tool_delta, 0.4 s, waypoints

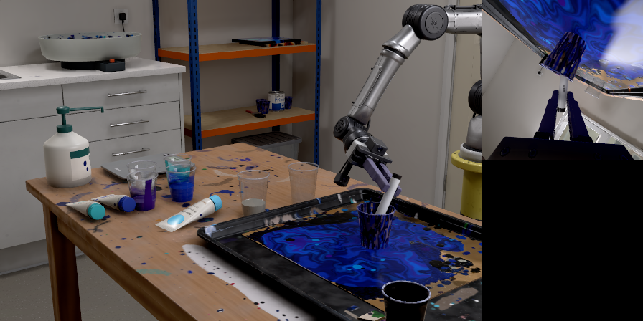R 276 369 1141, 16 24 -96, 88 41 25, 16. Camera 1284, 0 26 96, 100 2 0

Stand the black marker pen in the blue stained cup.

R506501502500500500484
